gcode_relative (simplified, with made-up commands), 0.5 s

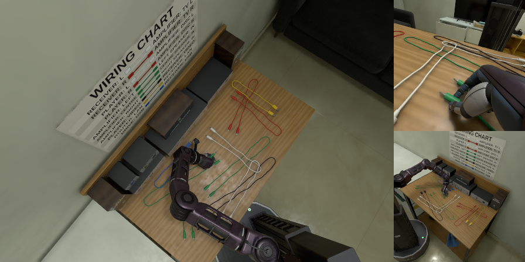R 81 -561 13, -44 -24 -87, -47 88 0, 1, tips 13 29 104, 13 48 105, 5 37 59, -8 34 53, -17 33 48. Base. Camera 208 -425 1240, -9 -23 -97, -93 37 0

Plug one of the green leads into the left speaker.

G91 G1 X0.0 Y0.2 Z24.0 A0.0 B0.0 C0.0 S0.0
M100 (thumb) 0.2 -9.8 4.2
M100 (index) -0.7 7.5 3.7
M100 (middle) 0.0 0.1 -2.5
M100 (ring) 0.2 0.3 -3.6
M100 (little) -0.2 0.1 -2.6
